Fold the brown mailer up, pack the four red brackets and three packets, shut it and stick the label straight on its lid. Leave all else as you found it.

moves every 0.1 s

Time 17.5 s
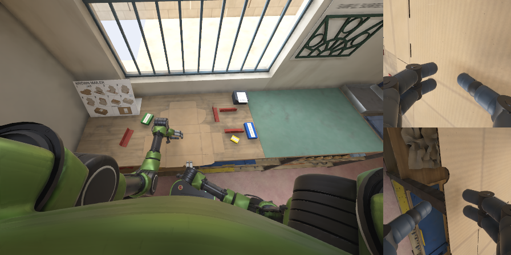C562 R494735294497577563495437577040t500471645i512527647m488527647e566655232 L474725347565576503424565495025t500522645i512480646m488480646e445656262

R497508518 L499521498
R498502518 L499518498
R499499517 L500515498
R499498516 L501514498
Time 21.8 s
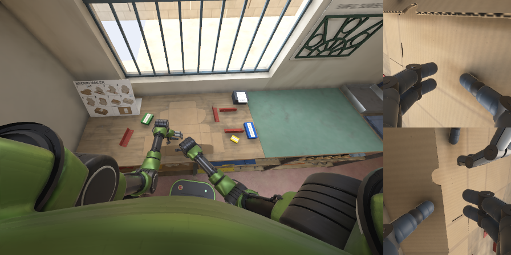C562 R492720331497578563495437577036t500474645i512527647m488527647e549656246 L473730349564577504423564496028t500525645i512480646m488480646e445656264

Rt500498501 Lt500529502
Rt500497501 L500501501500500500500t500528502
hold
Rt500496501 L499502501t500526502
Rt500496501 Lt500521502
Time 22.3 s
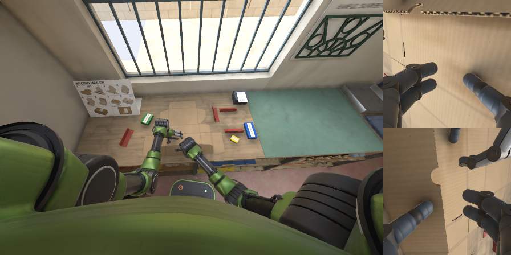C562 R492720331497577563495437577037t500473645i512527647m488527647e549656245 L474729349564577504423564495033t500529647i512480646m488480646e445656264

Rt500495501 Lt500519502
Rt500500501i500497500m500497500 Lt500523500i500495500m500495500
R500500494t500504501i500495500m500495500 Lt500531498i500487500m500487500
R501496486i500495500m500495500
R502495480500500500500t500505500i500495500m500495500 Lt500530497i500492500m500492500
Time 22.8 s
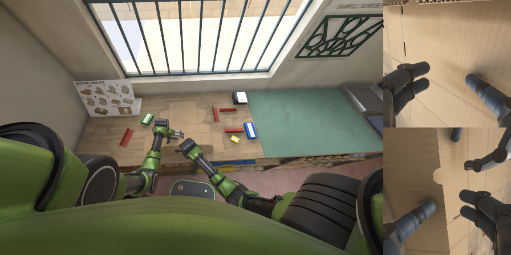C562 R492719328497577563495437577029t500477646i512523647m488523647e550656244 L474729349564577504423564496047t500532646i512469646m488469646e445656264

R503496477498500500500t500506500i500495500m500495500 Lt500530498
R503499479496500500500t500505500i500495500m500495500
R503503481494500499500t500505500i500495500m500495500 L497506498
R503505484492500499500t500501500i500495500m500495500 L494496496498501499500
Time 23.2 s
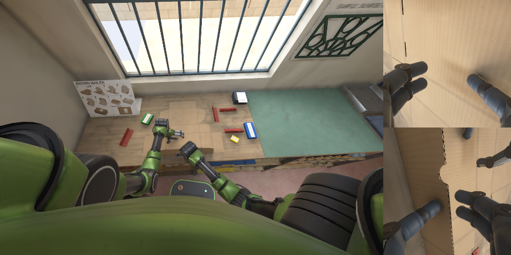C562 R493718321497580560495440580017t500483645i512517647m488517647e553656240 L474729349564577505423564496050t500535645i512467646m488467646e445656264

R503507484492500499500t500499500i500494500m500494500 L488483494t500529499
R503507484492500500500i500494500m500494500 L472474493t500526499
R504506483492500500500i500494500m500494500 L453472494500500499500t500516498
R504505483492500500500i500494500m500494500 L438472496500500498500t500492501
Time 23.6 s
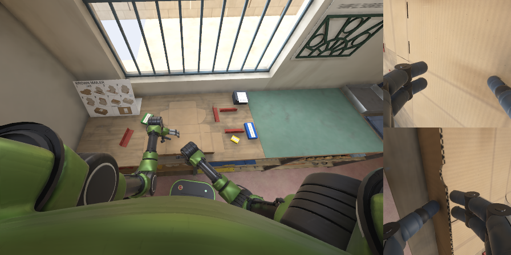C562 R494720315497585552495448585013t500482646i512512647m488512647e554656238 L466722347565576503424565495076t500561644i512467646m488467646e445656260

R504504484493500499500i500494500m500494500 L431474497t500478501
R503504489495500499500i500494500m500494500 L429476498500500499500t500476501
R502502494t500506498i500496498m500496498 L428477498500500499500t500484500
Rt500502500i500497500m500497500 L428477498500500499500t500492500
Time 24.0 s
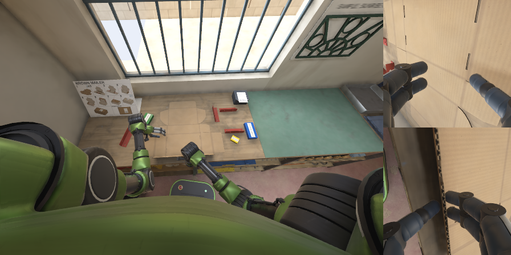C562 R496722311498589546494454588004t500484645i512505646m488505646e555656238 L439712347567574503426567495052t500536646i512467646m488467646e442656263

Rt500504500i500499500m500499500 L430478498500500499500
Rt500503501 L448483498
Rt500504500 L471490498
Rt500504498i500496498m500496498
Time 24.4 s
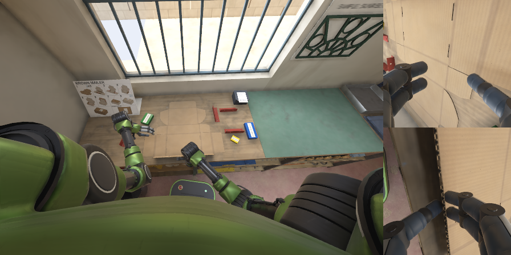C562 R496722311498589546494454588001t500487646i512505647m488505647e555656238 L423707346567574503426568495050t500535646i512467646m488467646e438655267

Rt500513493i500488494m500488494
Rt500521488i500481490m500481490
Rt500522487i500480489m500481489
hold
Rt500521489
R500500498m500482490
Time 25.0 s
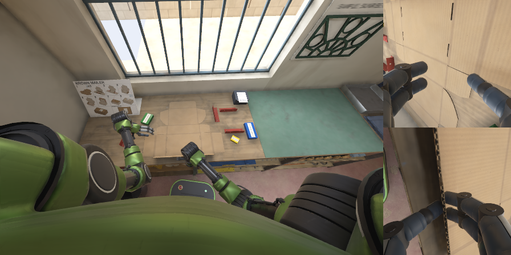C562 R496722311498589546494454588000t500489643i512502646m488502646e555656238 L423707346567574503426567495050t500534646i512467646m488467646e437655268

hold
hold
R501500498
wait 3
R502499486
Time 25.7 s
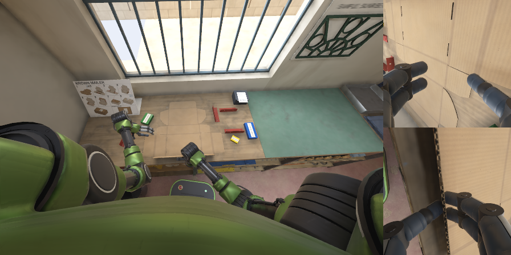C562 R496722311498589546494454588000t500489644i512502646m488502646e555656238 L423707346567574503426567495050t500534646i512467646m488467646e437655268

R503499472
R504499461
R504499458
R504500458
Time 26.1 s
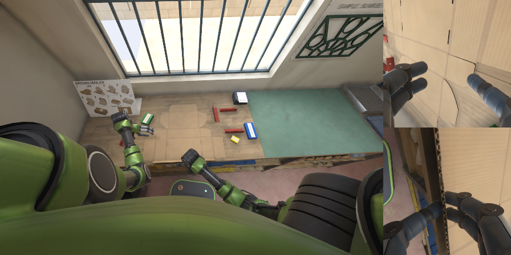C562 R496722300498588547494453588000t500489644i512503646m488502646e561656233 L423707346567574503426567495050t500534646i512467646m488467646e437655268

R504500460
R504503465502500501500
R503506471504500501500
R502510477507500501500
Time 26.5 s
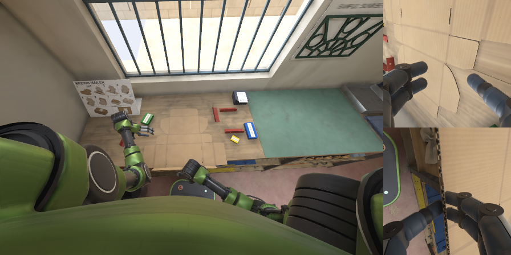C562 R497722288498587549495451587000t500489644i512503646m488502646e569655229 L423707346567574503426567495050t500534646i512467646m488467646e437655268

R502513482508500500500
R502514486509500500500
R502514489508500501500 L500502499
R501511493 L502515497
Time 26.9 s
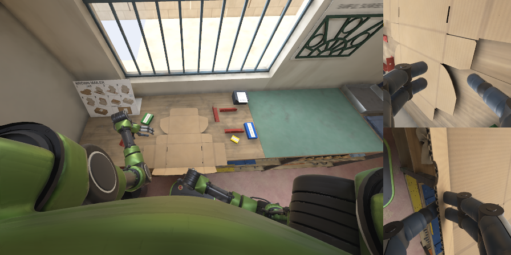C562 R498726284498582557495443582000t500488644i512502646m488502645e574654229 L423707346567574503426567495050t500534646i512467646m488467646e437655268

R501506496 L505530495
R501503498501500500500 L507541493
L508543493
R501501499 L512539493
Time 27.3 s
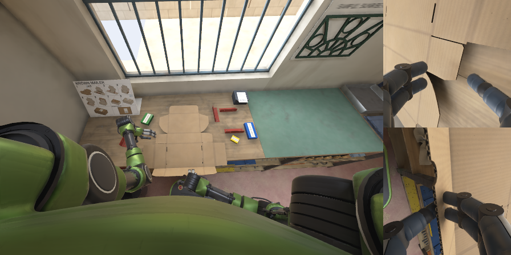C562 R498728283497580560496440580000t500488644i512502645m488502645e575654229 L424719345567574503426567495050t500534646i512467646m488467646e437655267

L517533495
L523522497
L527511500
L530504501
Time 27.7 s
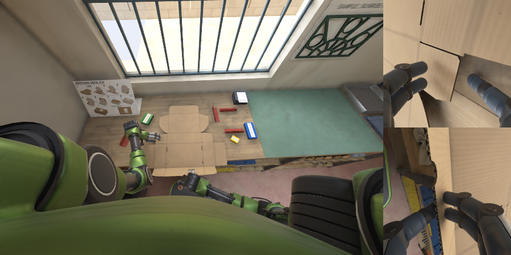C562 R498728283497580560496440580000t500488644i512502645m488502645e576654229 L431729344567574503426567495050t500534646i512467646m488467646e439655265

R501500500499499500500 L529501502
R501498502497499500500 L521500501
R501494504495500500500
R500492506494500499500
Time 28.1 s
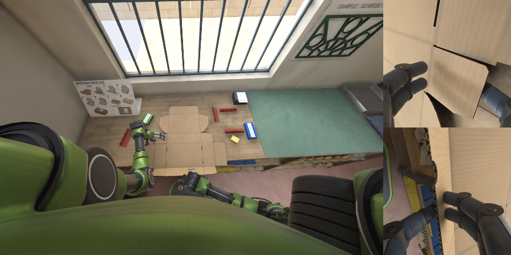C562 R498727283496581559495441581000t500488644i512502645m488502645e575654229 L439729345567574503426567495050t500534646i512467646m488467646e441656264

R500491507493500499500
R500491508493500499500
R500490508493500500500
R499490508494500500500
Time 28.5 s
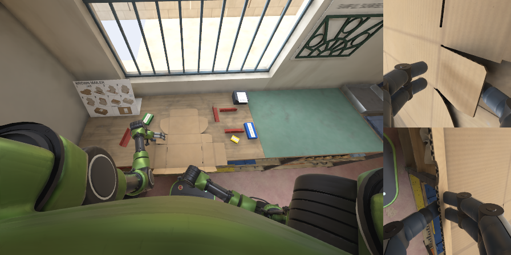C562 R498724286497586551495449586000t500488644i512502645m488502645e572654228 L439729345567574503426567495050t500534646i512467646m488467646e441656264

R499491507494500500500
R500493505
Lt500500499
hold
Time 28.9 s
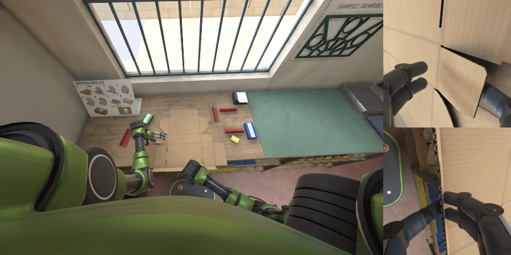C562 R498722288497589546495454588000t500488644i512502646m488502645e569655229 L439729345567574503426567495050t500534646i512467646m488467646e441656264

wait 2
Rt500517492i500486493m500487494
Rt500506498i500495498m500496498
Rt500499500i500501500m500501500 Lt500499501
Rt500498500i500502500m500502500
Rt500497500i500503500m500503500
Rt500496500i500504500m500504500
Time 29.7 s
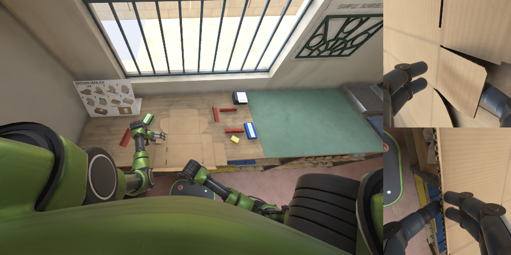C562 R498722288497588546495453588003t500485645i512505646m488504646e569655229 L439729345567574503426567495050t500534646i512467646m488467646e441656264

Rt500486500i500517500m500517500
Rt500488501m500517501
Rt500493501i500513501
Rt500501501
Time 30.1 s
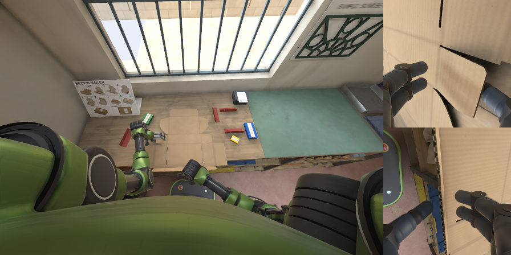C562 R498722288497589546495453588028t500474645i512518646m488518646e569655229 L439729345567574503426567495049t500534646i512467646m488467646e441656264

Rt500503500i500503500m500503500
hold
R500498498
R500487496
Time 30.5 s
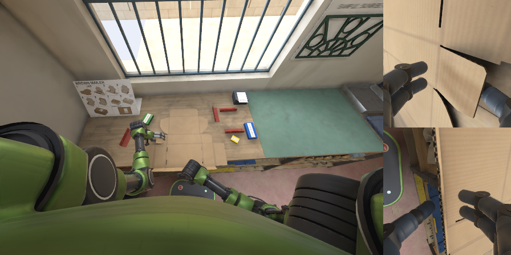C562 R498721288497588546495453588030t500476645i512522646m488523647e569655229 L439729345567574503426567495049t500534646i512467646m488467646e441656264

R500474493 Lt500500499
R500465493500496500500
R499463497501491501500
R497471505502482502500 Lt500501500
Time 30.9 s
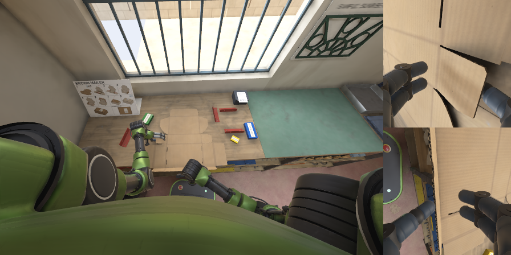C562 R497710286493588547489453588030t500476645i512523646m488523647e570654228 L439729345567574503426567495050t500534645i512467646m488467646e441656264

R496481512502475502500
R495491517503470503500
R494495519503468503500
R494497520503468504500
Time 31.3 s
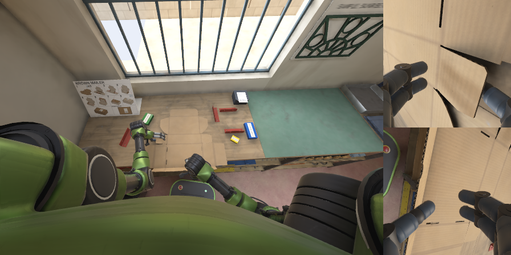C562 R495707291477587544466450580030t500476645i512523646m488523647e569655227 L439729345567574503426567495050t500535645i512467646m488467646e441656264

R493498521503468504500
R493498521504468504500 Lt500500501
R493498521504468503500
R494498520504468503500
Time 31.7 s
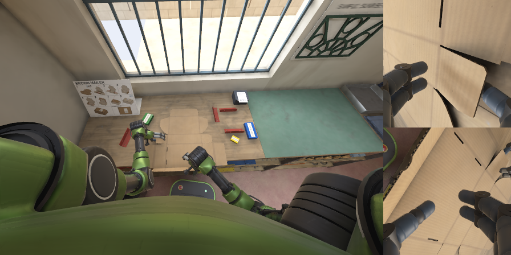C562 R492706299457584535441445560030t500476645i512523646m488523647e565655228 L439729345567574503426567495050t500534646i512467646m488467646e441656264

R493498521504468504500
R494498521503468504500
R493498522503468504500
R493499521504468503500
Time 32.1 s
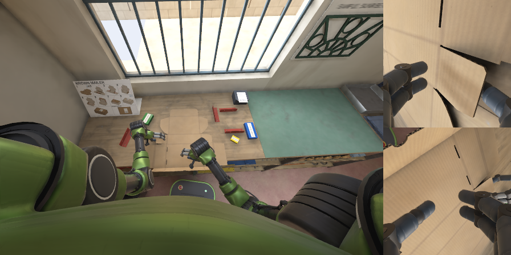C562 R489705306443580518426440532030t500476645i512523646m488523647e559656232 L439729345567574503426567495050t500534646i512467646m488467646e441656264

R493501522504468503500
R493511522503471503500
R494523523503475503500
R496538520502483502500 Lt500500499
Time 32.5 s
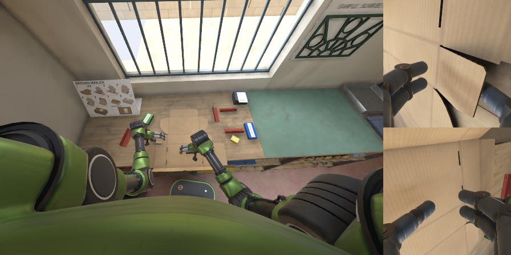C562 R486710314436577498423436500030t500476645i512523646m488523647e553656240 L439729345567574503426567495050t500534646i512467646m488467646e441656264

R499549517
R500552512
R501549510
R501539506
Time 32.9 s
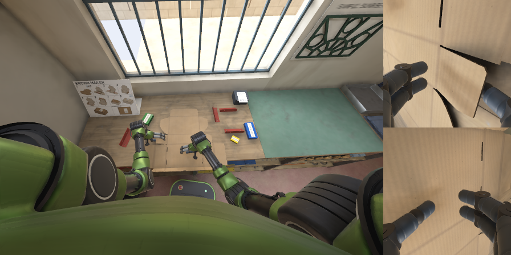C562 R486727319436577495423436496030t500476645i512523646m488523647e550656247 L439729344567574503426567495050t500534645i512467646m488467646e441656263

R501529503
R501517501
Rt500496501
Rt500491503 Lt500499501
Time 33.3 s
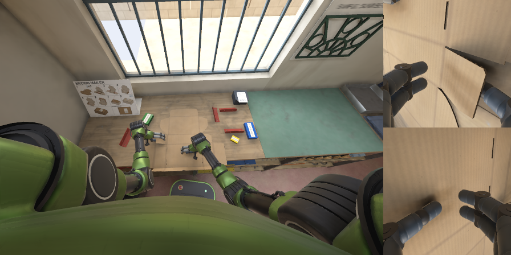C562 R486732321436577496423436496021t500485642i512523646m488523647e548656249 L439729345567574503426567495050t500535645i512467646m488467646e441656264

Rt500488504
Rt500486505
Rt500484505
Rt500482505 L502498500500500502500i500505500m500505500
Rt500480505 L504493501500501507500
Rt500479506 L507489502500501511500i500505500m500505500
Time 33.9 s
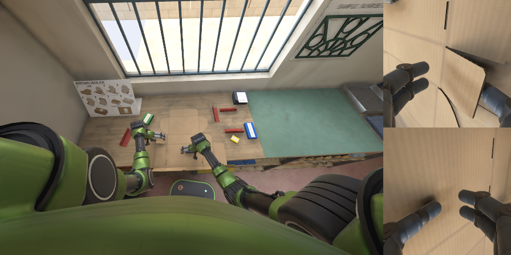C562 R486732321437577496423436496022t500484643i512523646m488523647e549656250 L439729345566575503425566495048t500534646i512469646m488469646e441656264

Rt500477506 L508487502499502513500i500505500m500505500
Rt500476505 L509487502499501514500i500505500m500505500
Rt500475505 L510488500499501515500i500505500m500505500
Rt500474505 L511489499500501516500i500505500m500505500
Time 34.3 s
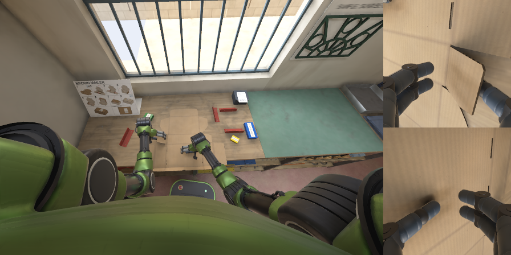C562 R486732321436577496423436496023t500483644i512523646m488523647e548656250 L442724346552585501415552496041t500534646i512476646m488476646e443656262

Rt500472505 L512490498500501517500i500505500m500505500
Rt500471505 L513491497499500518500i500505500m500505500
R500507498t500470504 L514493497499500518500i500505500m500505500
Rt500469504 L515494496499500518500i500505500m500505500
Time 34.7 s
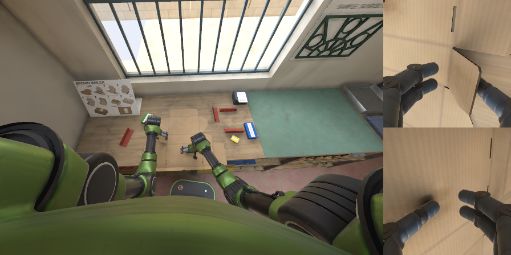C562 R486732321436577496423436496024t500482644i512523646m488523647e548656250 L445722345535594501407535496037t500535646i512481646m488481646e445656259

Rt500468504 L515495496499500518500i500505500m500505500
Rt500468503 L513496497499500515500i500505500m500505500
Rt500467503 L508497499500500509500i500505500m500505500
Rt500466503 L503499500500500504500i500505500m500505500
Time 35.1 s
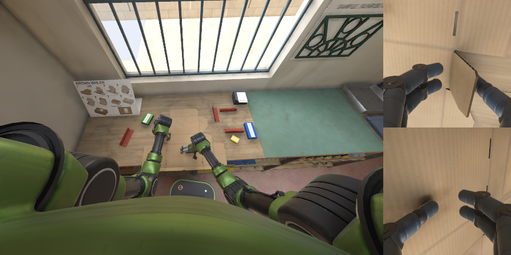C562 R486731321436577496423436496026t500480644i512523646m488523647e548656250 L449720344516599500401516496031t500535646i512486646m488486646e446656259

Rt500466503 Li500505500m500505500
Rt500466503 Li500505500m500505500
Rt500465503 Li500505500m500505500
Lt500498499i500501500m500501500
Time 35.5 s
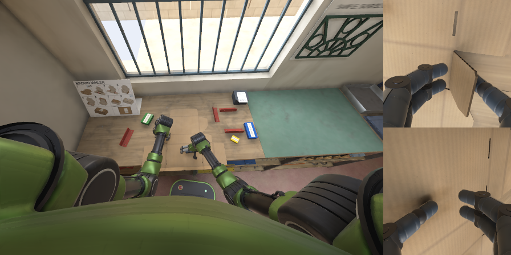C562 R486731321436577496423436496026t500479645i512523646m488523647e549656250 L450720344514599500401514496025t500535646i512493647m488493647e446656260

Rt500465502 Lt500491498i500504498m500504498
Rt500464502 Lt500482495i500510495m500510495
Lt500475491i500516491m500516491
L501500501t500478492i500514492m500514492
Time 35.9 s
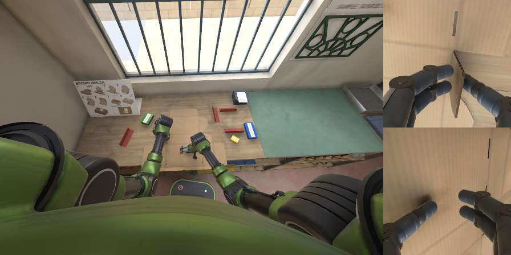C562 R485731321436577496423436496027t500479645i512523646m488523647e549656250 L450720344514599500401514496000t500519642i512502642m488502642e446656260

L501501502t500483494i500513494m500513494
Lt500485495i500512495
L501500502
Lt500483494i500513494m500513494
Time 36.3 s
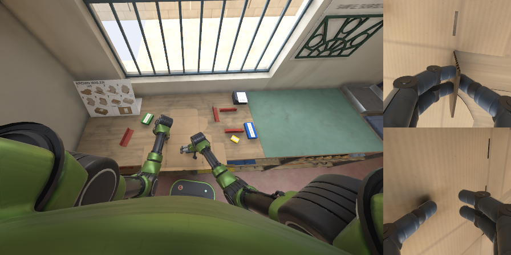C562 R485731321436577496423436495028t500478645i512523646m488523647e549656250 L450720344514599500401514496000t500518642i512504643m488504643e446656260

Lt500483493
Li500513493m500513493
L501501500
L502500493506500502500t500486495i500511495m500511495
L503499484512499504500t500487496i500509496m500510496
L504499475516498505500t500488496m500509496
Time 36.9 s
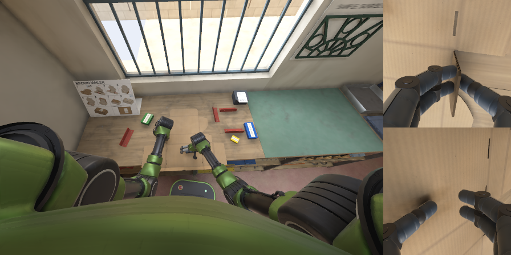C562 R485731321436577496423436496027t500479644i512523646m488523647e549656250 L450720342512599506401513496000t500519643i512504643m488504644e445657255

L506501470517497506500t500488496i500507496m500508496
L508505468517494506500t500488496m500507496
L510509467516490506500t500489496i500507496
L513514470516485504500
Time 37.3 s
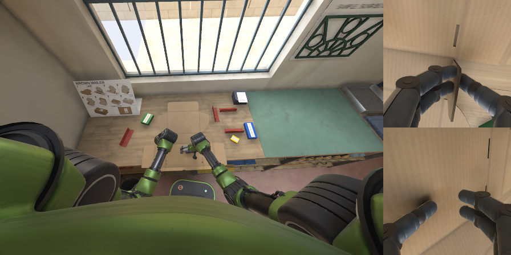C562 R485731321436577496423436496027t500479644i512523646m488523647e549656250 L452720334504596527400506492000t500519643i512504644m488504644e440655239

L515518473515480501500
L515520479515476498500t500490497i500506497
L515521484516475495500t500491497
L515520489517475493500
